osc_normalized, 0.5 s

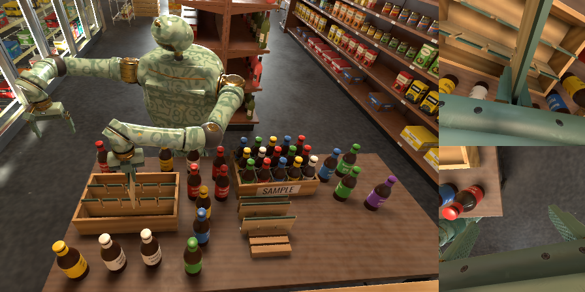R 445 -384 269, 0 1 -100, 50 -87 -1, 110. L 529 -15 217, 0 0 -100, -49 87 0, 4. Base. Camera 1008 396 898, -73 -15 -66, -26 96 6

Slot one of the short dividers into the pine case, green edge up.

[0.001, -0.002, -0.001, 0.000, 0.000, 0.000, -1.00, 0.013, -0.360, -0.234, 0.003, 0.003, -0.260, 1.00, 0.000, 0.000, 0.000]
